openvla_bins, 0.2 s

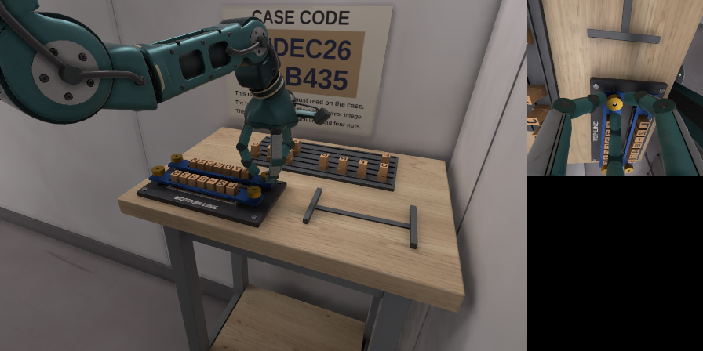R 7 -10 615, -5 90 44, -73 27 -63, 31, tips 0 -24 153, 20 12 152, -21 12 153. Base. Camera 354, -1 -87 -50

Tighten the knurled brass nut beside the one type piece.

128 129 128 128 128 128 36 128 131 128 125 127 128 131 127 128 128 128 128
